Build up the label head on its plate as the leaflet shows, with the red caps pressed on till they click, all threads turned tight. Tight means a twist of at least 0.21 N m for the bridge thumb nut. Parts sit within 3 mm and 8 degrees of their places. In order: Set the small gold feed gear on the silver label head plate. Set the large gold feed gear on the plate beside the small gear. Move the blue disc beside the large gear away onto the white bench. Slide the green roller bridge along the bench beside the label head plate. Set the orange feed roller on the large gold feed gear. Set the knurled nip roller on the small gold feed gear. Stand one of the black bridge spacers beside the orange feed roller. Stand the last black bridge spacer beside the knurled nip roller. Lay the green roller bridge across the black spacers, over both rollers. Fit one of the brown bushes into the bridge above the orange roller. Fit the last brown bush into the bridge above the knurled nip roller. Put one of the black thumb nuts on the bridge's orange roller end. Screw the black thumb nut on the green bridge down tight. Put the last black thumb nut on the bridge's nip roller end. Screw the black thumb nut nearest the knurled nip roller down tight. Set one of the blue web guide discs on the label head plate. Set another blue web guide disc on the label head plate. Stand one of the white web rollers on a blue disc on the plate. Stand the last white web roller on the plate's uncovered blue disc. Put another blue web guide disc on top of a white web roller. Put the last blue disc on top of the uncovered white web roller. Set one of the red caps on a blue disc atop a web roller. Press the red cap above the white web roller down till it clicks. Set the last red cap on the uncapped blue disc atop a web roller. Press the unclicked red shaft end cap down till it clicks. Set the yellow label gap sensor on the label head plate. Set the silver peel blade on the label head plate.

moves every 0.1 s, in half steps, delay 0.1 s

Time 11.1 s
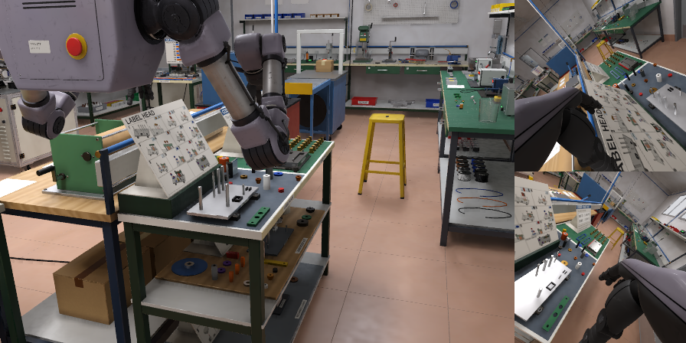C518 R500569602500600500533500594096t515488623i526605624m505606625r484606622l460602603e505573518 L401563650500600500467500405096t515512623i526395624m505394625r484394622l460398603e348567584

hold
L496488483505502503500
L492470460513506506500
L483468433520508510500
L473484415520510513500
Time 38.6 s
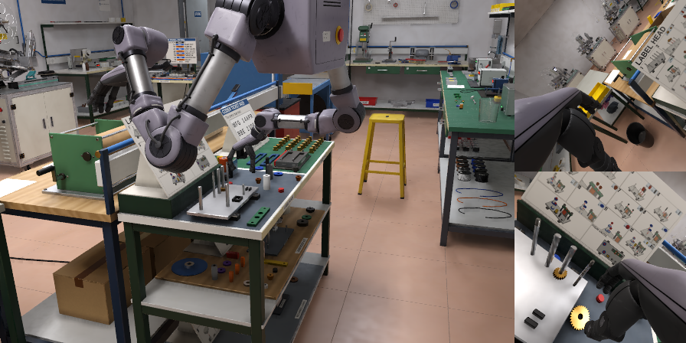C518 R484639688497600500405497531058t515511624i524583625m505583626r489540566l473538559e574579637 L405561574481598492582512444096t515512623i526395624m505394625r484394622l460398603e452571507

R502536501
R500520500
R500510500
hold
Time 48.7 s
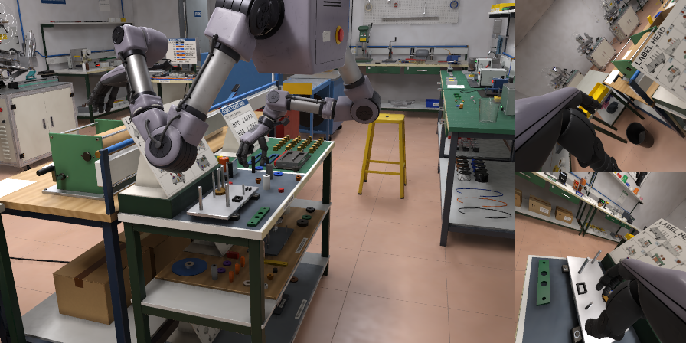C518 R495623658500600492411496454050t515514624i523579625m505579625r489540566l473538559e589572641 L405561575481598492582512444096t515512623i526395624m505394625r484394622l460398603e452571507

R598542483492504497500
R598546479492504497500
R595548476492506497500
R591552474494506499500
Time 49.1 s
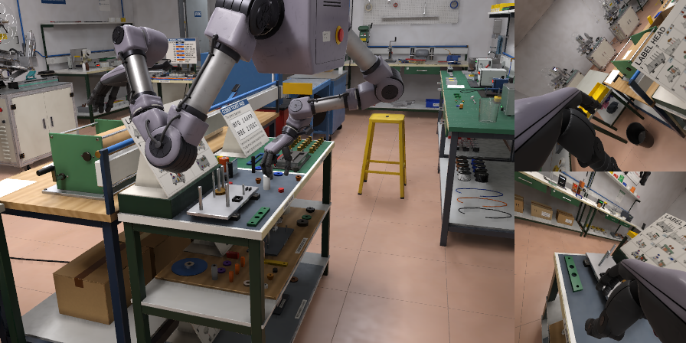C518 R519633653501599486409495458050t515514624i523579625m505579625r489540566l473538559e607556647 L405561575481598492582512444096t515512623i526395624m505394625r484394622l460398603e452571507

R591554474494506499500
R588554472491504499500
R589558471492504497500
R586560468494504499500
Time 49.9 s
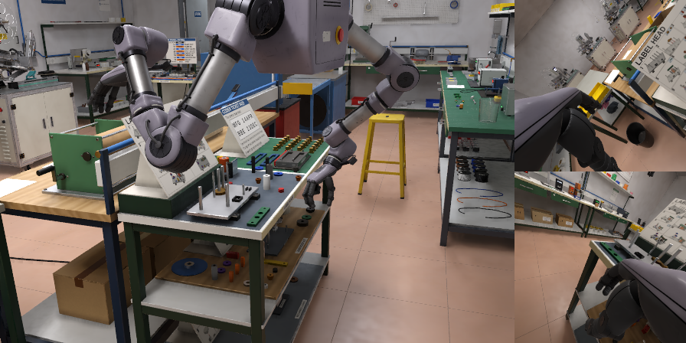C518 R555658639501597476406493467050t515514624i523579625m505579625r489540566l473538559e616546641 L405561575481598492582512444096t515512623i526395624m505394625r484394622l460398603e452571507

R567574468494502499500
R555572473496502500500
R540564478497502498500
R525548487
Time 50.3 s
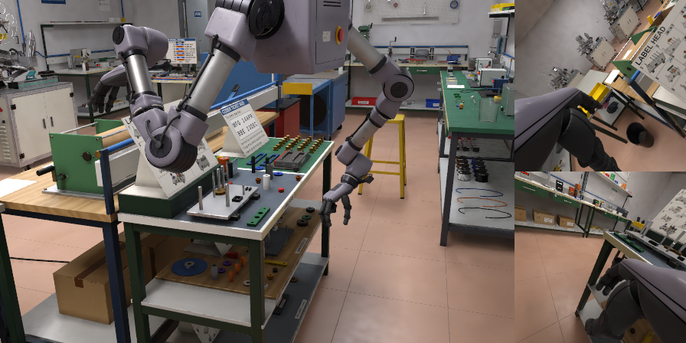C518 R568673633501596473405492469050t515514624i523579625m505579625r489540566l473538559e612553636 L405561574481598492582512444096t515512623i526395624m505394625r484394622l460398603e452571507

R513534494498500499500
R506520499
R503510499
hold
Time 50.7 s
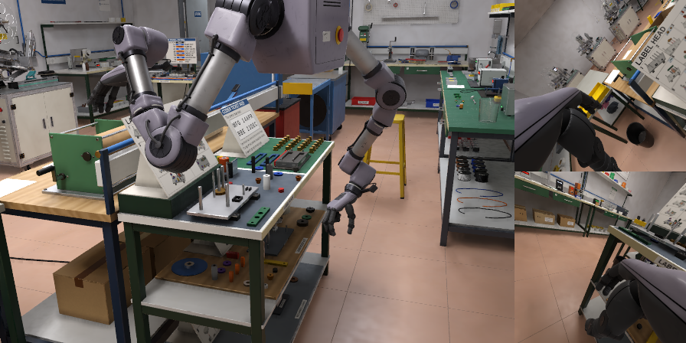C518 R570679632501596472405492469050t515514624i523579625m505579625r489540566l473538559e606559635 L405561575481598492582512444096t515512623i526395624m505394625r484394622l460398603e452571507

hold
hold
R499514502
R500528500
R497532501
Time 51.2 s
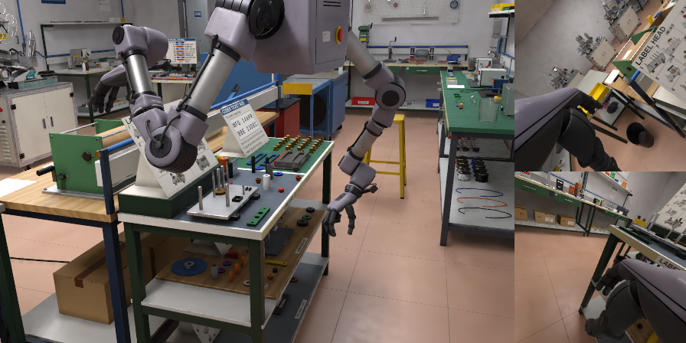C518 R571681632501596472405492469050t515514624i523579625m505579625r489540566l473538559e605560634 L405561575481598492582512444096t515512623i526395624m505394625r484394622l460398603e452571507

R498524499
R502514501
R502508501
R500504500
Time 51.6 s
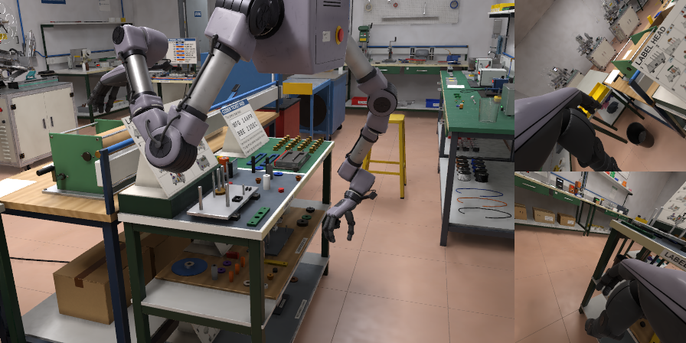C518 R570686632501596472405492469050t515514624i523579625m505579625r489540566l473538559e600565635 L405561575481598492582512444096t515512623i526395624m505394625r484394622l460398603e452571507

hold
hold
hold
B498500504
B492499516
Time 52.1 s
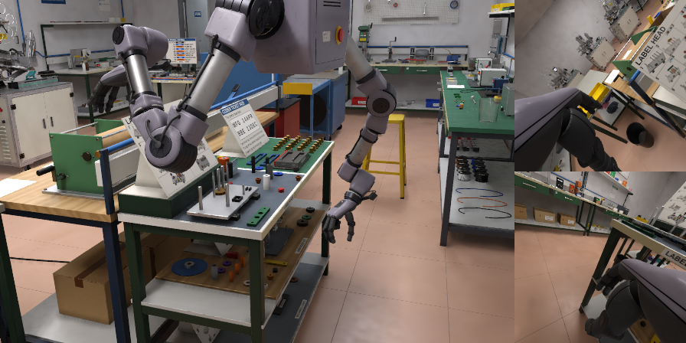C518 R570686632501596472405492469050t515514624i523579625m505579625r489540566l473538559e600565635 L405561575481598492582512444096t515512623i526395624m505394625r484394622l460398603e452571507

B483496533
B475494549
B470492560
B466491569
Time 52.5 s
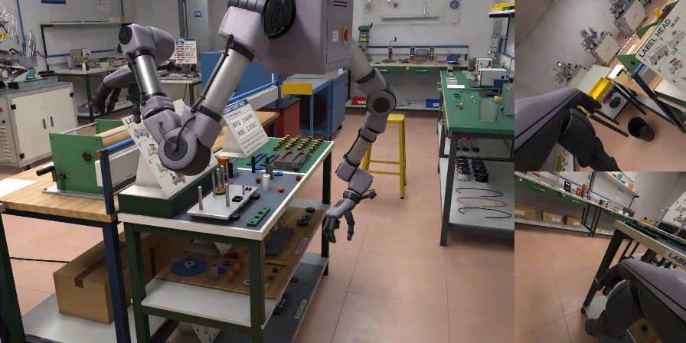C518 R571686633504596472408492461050t515514624i523579625m505579625r489540566l473538559e600565639 L411561563481598491586512451096t515512623i526395624m505394625r484394622l460398603e464571500

B465491570
B466491568
B470492560
B476494547
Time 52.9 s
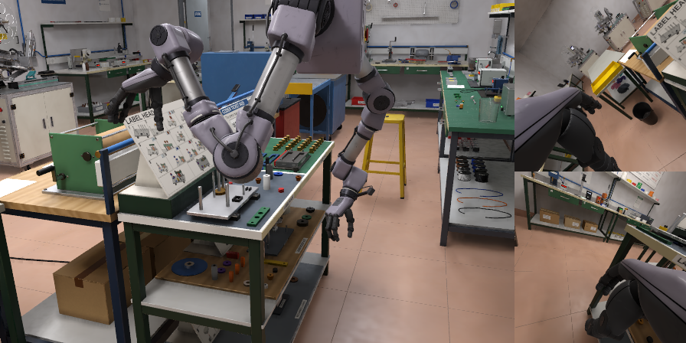C518 R573686637509596473418492444050t515514624i523579625m505579625r489540566l473538559e600565649 L430561536484598487594512469096t515512623i526395624m505394625r484394622l460398603e494571485

B485497530
B494499513
hold
hold
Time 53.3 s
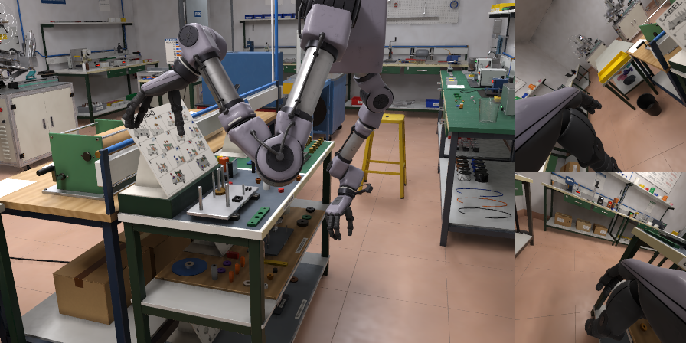C518 R574686640512596474424492436050t515514624i523579625m505579625r489540566l473538559e599565654 L442561525485598486597512479096t515512623i526395624m505394625r484394622l460398603e511571480

hold
hold
hold
hold
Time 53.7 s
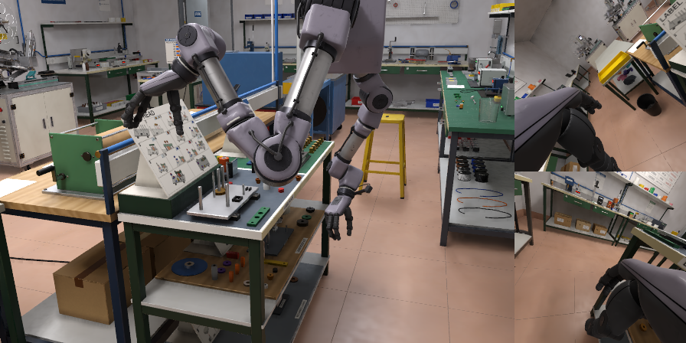C518 R573686640512596474423492436050t515514624i523579625m505579625r489540566l473538559e599565654 L441561525485598485597512478096t515512623i526395624m505394625r484394622l460398603e510571481

Rt504502501i500504500m500501500
Rt529517498i502520498m500513502r500499507l500499502
Rt550540486i504540491m500538499r500508533l501498514
Rt549560468i506552478m500559487r497550553l496522540
Rt520568456i504540478m500556477r492594532l487566537
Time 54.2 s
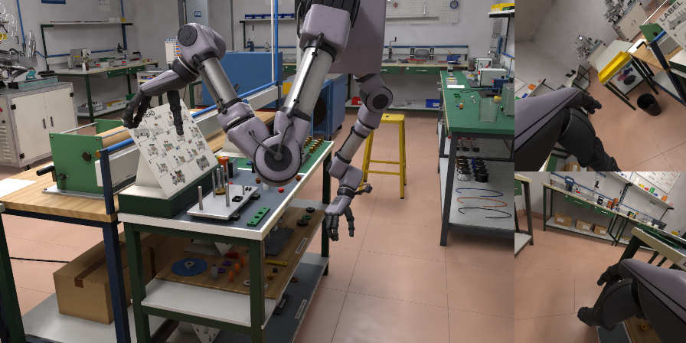C518 R573686640512596474423492436053t544529623i525599624m505594628r489539577l473536563e599565654 L441561525485598485597512478096t515512623i526395624m505394625r484394622l460398603e510571481

Rt487556462i502521485m500536478r491595498l483580513
Rt481532479i501509492r494559477
Rt488511494i500502498m500503497
Rt497497505i499494506m500475517r500496504l499504497
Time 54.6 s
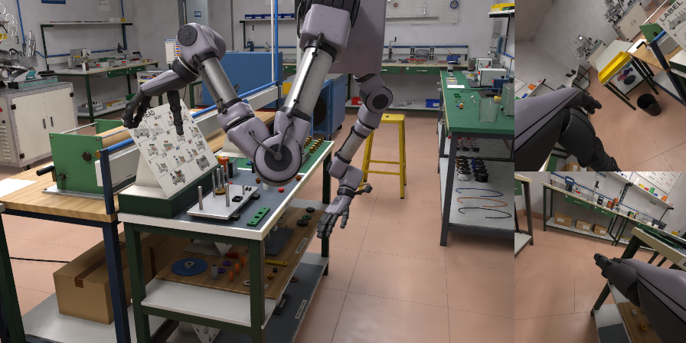C518 R573686640512596474423492436029t559601576i530639602m505651604r481639603l458612595e599565654 L441561525485598485597512478096t515512623i526395624m505394625r484394622l460398603e510571481

Rt494488513i498485513m500419518r505447522l505478512
Rt487482516i498480515m500394478r509403499l514436506
Rt479481514i498480513m500419442r507408456l516423473
Rt484487507i498485508r504447442l510446452
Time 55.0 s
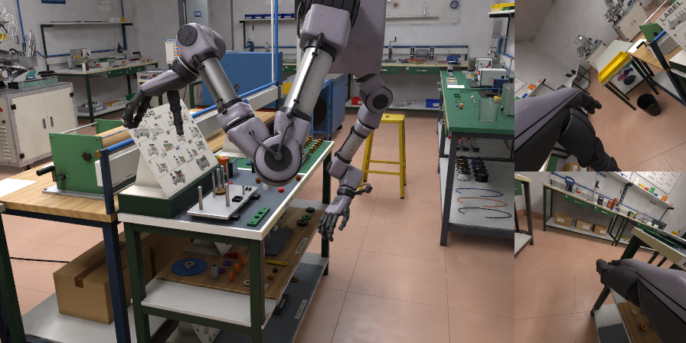C518 R573686640512596474423492436000t551593587i528626613m505573621r485589621l463590603e599565654 L441561525485598485597512478096t515512623i526395624m505394625r484394622l460398603e510571481

Ri499490505l503481462
Rt496496502m500501493r500499488
Rt497498502r500501494l500500495
R500488500t498499501r500501495l500501496
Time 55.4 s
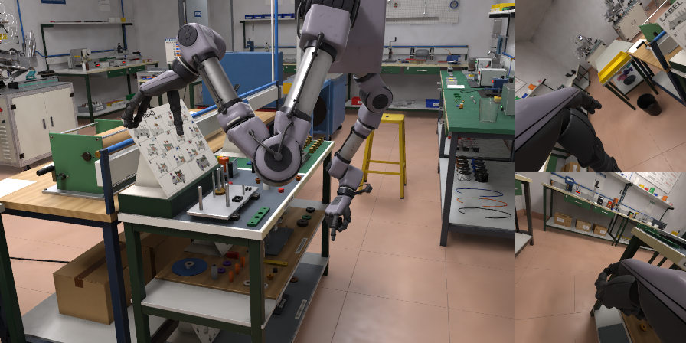C518 R573686640512596474423492436000t535580594i527611621m505540565r489536563l473536559e599565654 L441561525485598485597512478096t515512623i526395624m505394625r484394622l460398603e510571481

R500468500t499499500
R502444501t500499499
R501418503
R493402500503502499500t500500499
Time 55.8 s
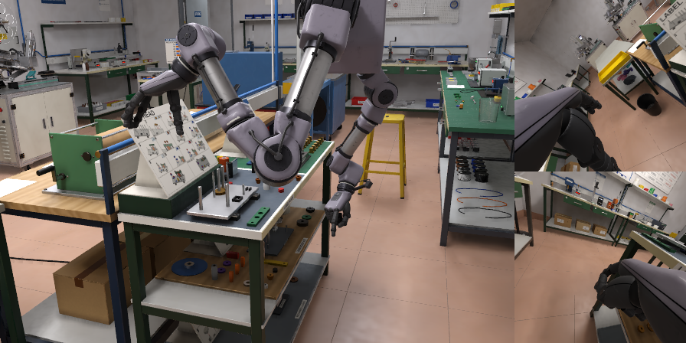C518 R573680640512596474423492436000t533578595i526610622m505541564r489537559l473537555e605560656 L441561525485598485597512478096t515512623i526395624m505394625r484394622l460398603e510571481

R478398498504504498500
R461404495507508497500
R448414493509512496500
R440426494511514497500
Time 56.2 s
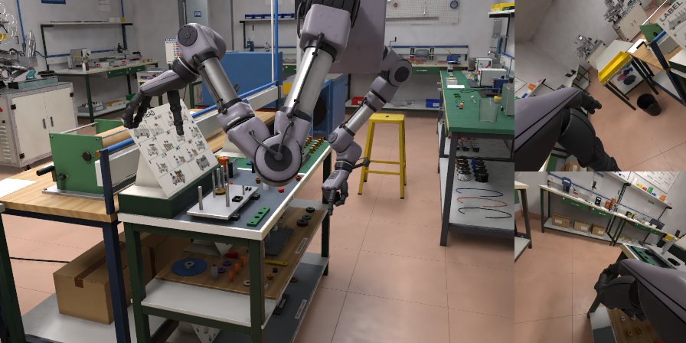C518 R571662640513596476422495437000t533578594i526610622m505541564r489537558l473537555e617543663 L441561525485598486597512478096t515512623i526395624m505394625r484394622l460398603e510571481

R436436493512514496500
R432440495513514494500
R424438497516516493500
R417438498517516492500
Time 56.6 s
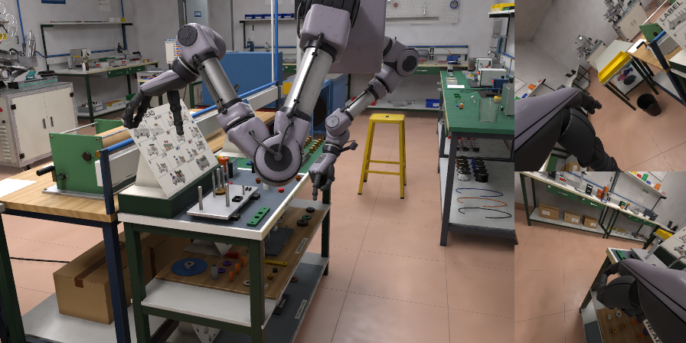C518 R558647639515597483417503445000t533578594i526610622m505541564r489537558l473537555e622537662 L441561525485598486597512478096t515512623i526395624m505394625r484394622l460398603e510571481

R408438500517518492500
R408444504518520490500
R404444506517522487500
R401446507517522487500
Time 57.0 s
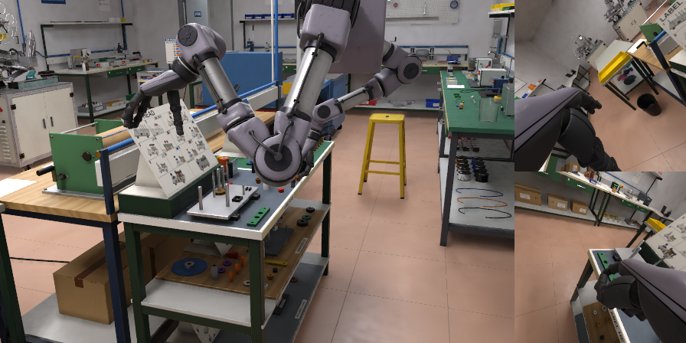C518 R538632639520598493411516458000t533578594i526610622m505541564r489537558l473537555e621544653 L441561525485598485597512478096t515512623i526395624m505394625r484394622l460398603e510571481

R402450510518520486500
R400456513517520484500
R398460517515520483500
R396462520516520482500
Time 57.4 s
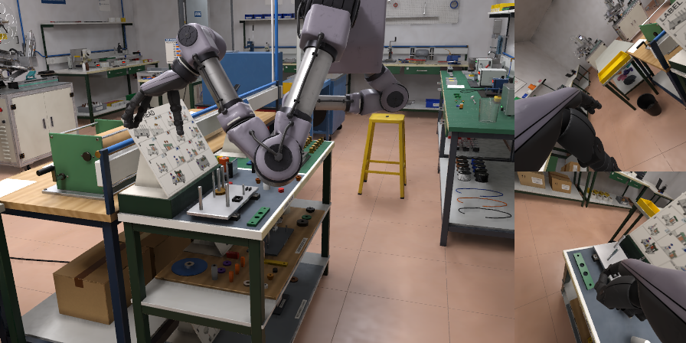C518 R521622642528596500408527473000t533578594i526610622m505541564r489537558l473537555e605566638 L441561525485598485597512478096t515512623i526395624m505394625r484394622l460398603e510571481

R395466522515522479500
R392472522515522479500
R392478527513520480500
R394486531513520480500
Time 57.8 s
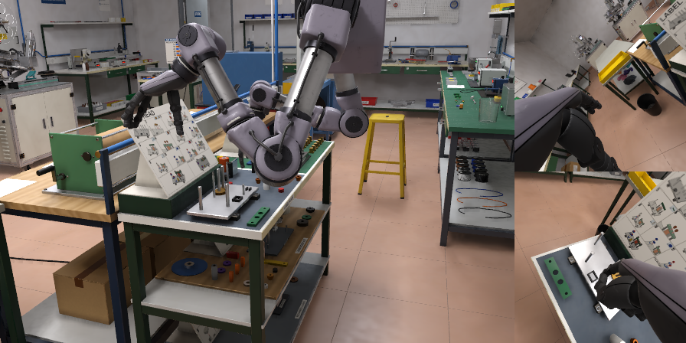C518 R497614647543590505410543494000t533578594i526610622m505541564r489537558l473537555e571582627 L441561525485598485597512478096t515512623i526395624m505394625r484394622l460398603e510571481

R392496537514522478500
R394512538511522479500
R401534538510520480500
R422552534508516484500
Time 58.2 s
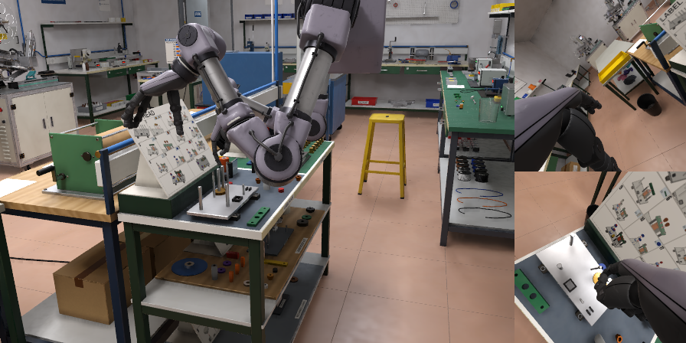C518 R475613654557582503418557512000t533578594i526610622m505541564r489537558l473537555e540583629 L441561525485598485597512478096t515512623i526395624m505394625r484394622l460398603e510571481

R447566524505510489500
R473564514503504495500
R490552505503502499500
R497534501
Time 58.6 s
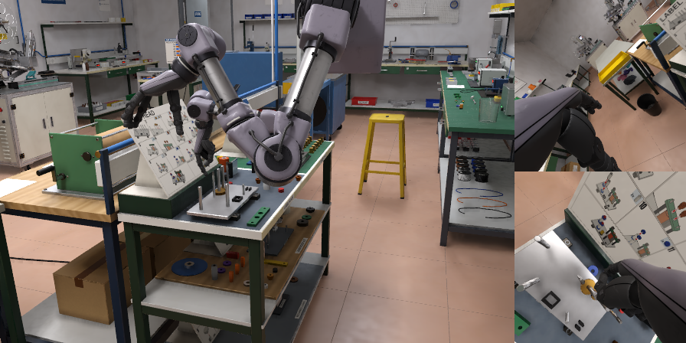C518 R463624659566575501426564521000t533578594i526610622m505541564r489537558l473537555e525580633 L441561525485598485597512478096t515512623i526395624m505394625r484394622l460398603e510571481

R500520500
R500510500
hold
hold
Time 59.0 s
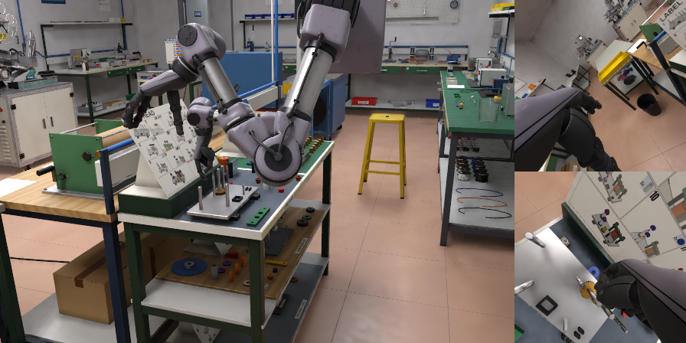C518 R462629659565576501426563522000t533578594i526610622m505541564r489537558l473537555e526580632 L441561525485598485597512478096t515512623i526395624m505394625r484394622l460398603e510571481

hold
R500500500497504498500
R500498500493508496500
R500498500492510495500
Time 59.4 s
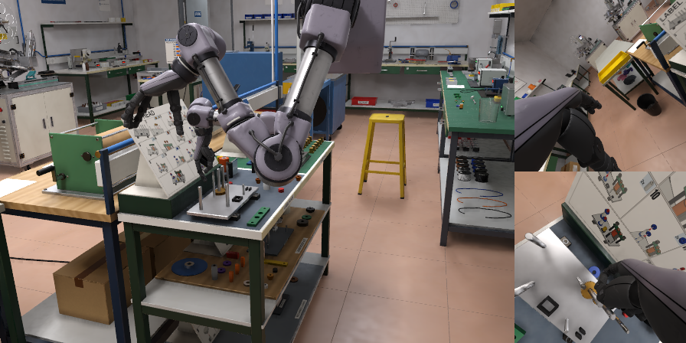C518 R463629659565576500426564522000t533578594i526610622m505541564r489537558l473537555e525580633 L441561525485598485597512478096t515512623i526395624m505394625r484394622l460398603e510571481

R503498499492510495500
R502500501493510496500
R500500500495508497500
hold
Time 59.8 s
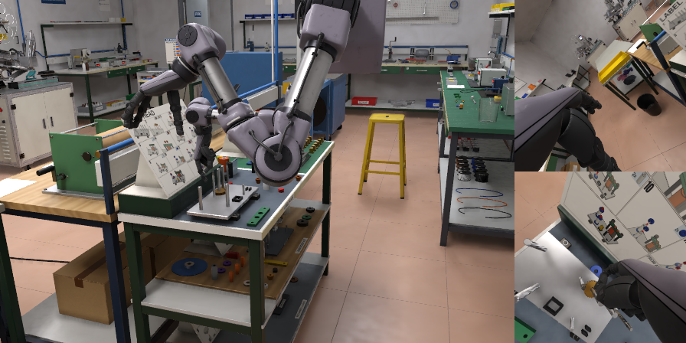C518 R463628659568573490431568523000t533578594i526610622m505541564r489537558l473537555e524579636 L441561525485598485597512478096t515512623i526395624m505394625r484394622l460398603e510571481

hold
hold
hold
R500524500
R500550500
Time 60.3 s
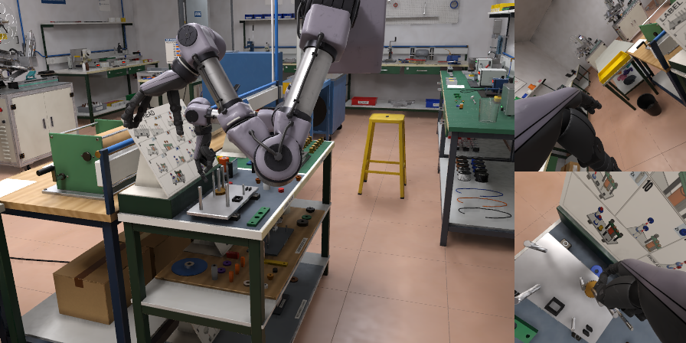C518 R463629658568573489431568524000t533578594i526610622m505541564r489537558l473537555e523579636 L441561525485598485597512478096t515512623i526395624m505394625r484394622l460398603e510571481

R502564501500502500500
R500562500
R500554500
R500542500
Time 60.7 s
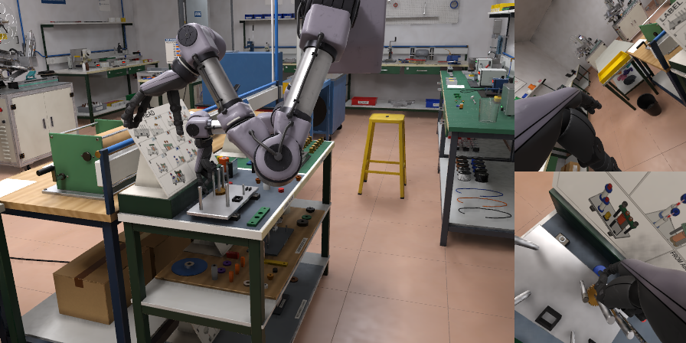C518 R463642659568572488432569524000t533578594i526610622m505541564r489537558l473537555e523579636 L441561525485598485597512478096t515512623i526395624m505394625r484394622l460398603e510571481

R500524500
R500508500501500503500
R500504500504500509500i500501499
R499506502507500516500
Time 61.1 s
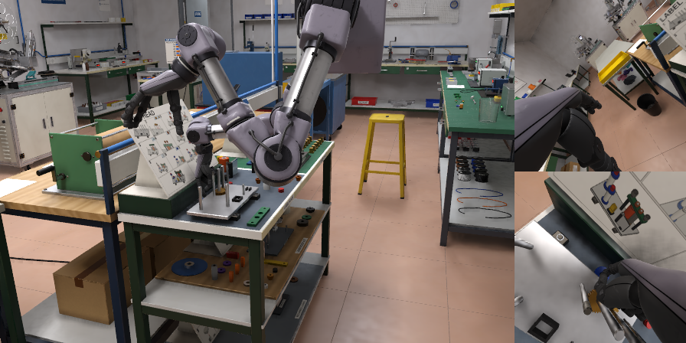C518 R462646659567573489430568524000t533578594i526610622m505541564r489537558l473537555e522578635 L441561525485598485597512478096t515512623i526395624m505394625r484394622l460398603e510571481

R496508502508498521500
R494510501510498522500
R494510501510500522500
R496504500507500519500
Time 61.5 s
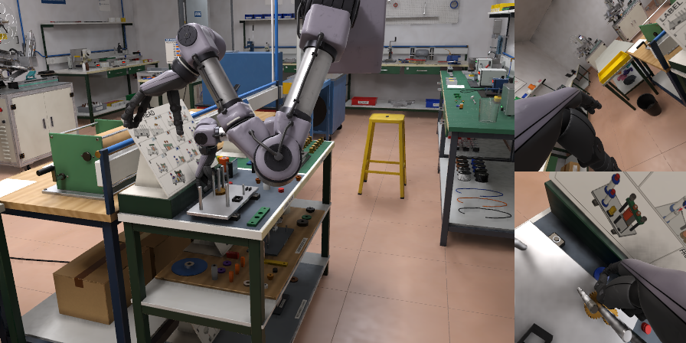C518 R461648659556583494421555528000t533578594i526610621m505541564r489537558l473537555e529581634 L441561525485598485597512478096t515512623i526395624m505394625r484394622l460398603e510571481

R499484502
R499460502
R499442502
R500434500500500500500
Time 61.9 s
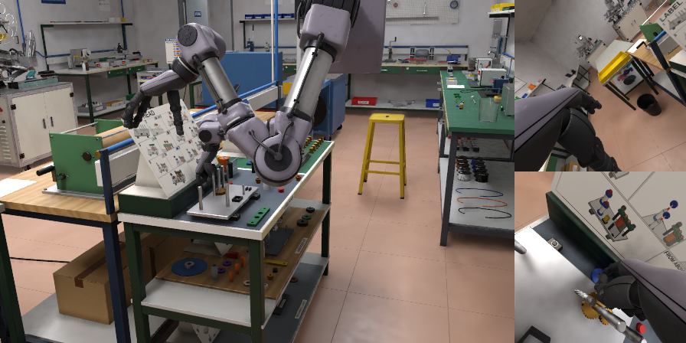C518 R461643659550586496418549529000t533578594i526610621m505541564r489537558l473537555e533582633 L441561525485598485597512478096t515512623i526395624m505394625r484394622l460398603e510571481

R500442500
R500458500
R500474500
R500488500
